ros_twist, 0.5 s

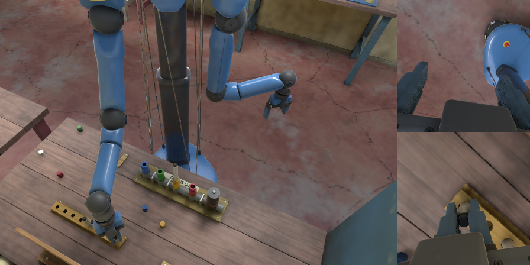R 645 -239 53, 24 9 -97, 37 -93 0, 17. L 105 500 142, 0 0 -100, 26 -97 0, 94. Base. Camera 981 23 1135, -61 7 -79, 7 100 3

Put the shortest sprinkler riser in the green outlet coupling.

right_twist: {linear: {x: -0.024, y: 0.019, z: 0.073}, angular: {x: 0.00, y: 0.00, z: 0.00}}
right_gripper: {position: 0.000}
left_twist: {linear: {x: 0.000, y: 0.000, z: 0.000}, angular: {x: 0.00, y: 0.00, z: 0.00}}
left_gripper: {position: 0.094}
cmd_vel: {linear: {x: 0.000, y: 0.000}, angular: {z: 0.000}}
